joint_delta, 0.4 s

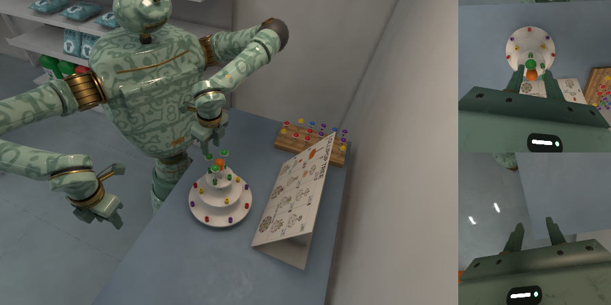R joints 129 61 -122 109 137 -101 130, 428 -329 282, -1 2 -100, 84 54 0, 45. L joints 123 14 -107 102 148 -93 122, 379 19 305, -7 2 -100, -25 97 4, 41. Torso joints 399. Base. Camera 856 -257 892, -54 39 -74, 58 81 1

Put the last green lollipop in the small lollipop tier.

L506624511529515414363500 B500500500
